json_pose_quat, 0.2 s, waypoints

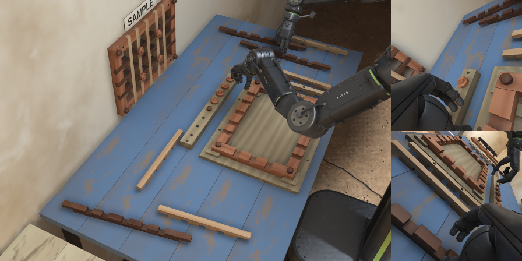R 499 -325 48, -1 0 -100, 2 100 0, 30, tips 13 18 105, 20 61 106, 5 60 105, -8 34 56, -18 33 50. L 557 18 87, 0 0 -100, -83 56 0, 28, tips 12 -19 105, 20 -60 106, 5 -59 105, -8 -34 55, -18 -33 50. Base. Camera 173 1231 1102, 30 -64 -71, -90 -44 1
{"right": {"position": [0.499, -0.325, 0.048], "rotation": [0.003, -0.012, -1.000, 0.000], "gripper": 0.030, "thumb": [0.013, 0.018, 0.105], "index": [0.020, 0.061, 0.106], "middle": [0.005, 0.060, 0.105], "ring": [-0.008, 0.034, 0.056], "little": [-0.018, 0.033, 0.050]}, "left": {"position": [0.557, 0.018, 0.087], "rotation": [0.000, -0.468, 0.884, 0.000], "gripper": 0.028, "thumb": [0.012, -0.019, 0.105], "index": [0.020, -0.060, 0.106], "middle": [0.005, -0.059, 0.105], "ring": [-0.008, -0.034, 0.055], "little": [-0.018, -0.033, 0.050]}, "base": [0.000, 0.000, 0.000]}

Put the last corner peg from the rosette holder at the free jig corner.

{"right": {"position": [0.499, -0.325, 0.049], "rotation": [-0.002, -0.012, -1.000, -0.001], "thumb": [0.013, 0.018, 0.104], "index": [0.020, 0.060, 0.105], "ring": [-0.008, 0.034, 0.055], "little": [-0.018, 0.033, 0.049]}, "left": {"position": [0.612, 0.111, 0.087], "rotation": [0.002, -0.469, 0.883, -0.002], "gripper": 0.029, "thumb": [0.013, -0.020, 0.105], "little": [-0.017, -0.033, 0.050]}}
